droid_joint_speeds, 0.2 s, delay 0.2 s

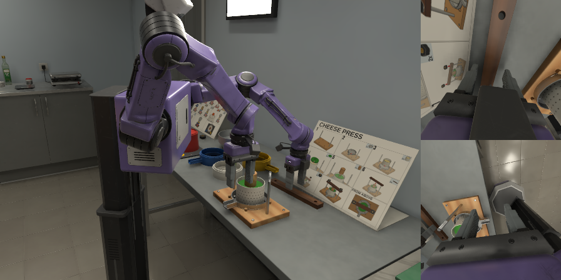R joints 161 30 29 138 -32 -59 -52, 339 -161 197, 0 0 -100, -81 -59 0, 58. L joints 103 26 53 83 -53 -72 20, 555 147 49, -1 0 -100, -75 -66 1, 58. Torso joints 773. Base. Camera 354 -1029 620, -12 94 -32, 99 13 1

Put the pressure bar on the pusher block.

[-0.01, -0.01, 0.01, -0.01, 0.01, 0.00, 0.00, 0.39, -0.13, -0.06, -0.04, -0.09, -0.08, 0.13, -0.05, 0.38, 0.000, 0.000, 0.000, 0.00]
